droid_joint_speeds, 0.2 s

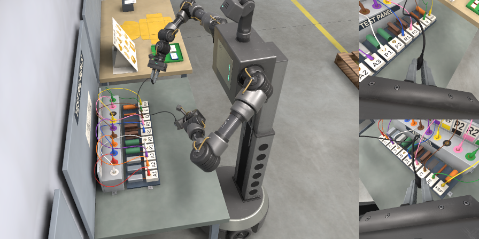R joints 68 83 -98 119 -25 0 -114, 442 -369 252, 43 53 -73, 77 -63 0, 12. L joints 56 31 -99 127 -21 -48 -105, 373 -9 207, 32 -66 -68, -90 -43 0, 12. Torso joints 911. Base. Camera 655 1317 1494, -16 -71 -68, -97 23 -2

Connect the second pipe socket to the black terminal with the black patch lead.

[0.10, -0.33, -0.40, -0.30, 1.04, -0.10, 0.24, 1.00, -0.62, 0.01, 0.30, -0.44, 1.30, 0.41, -1.24, 1.00, -0.001, 0.000, 0.000, 0.00]
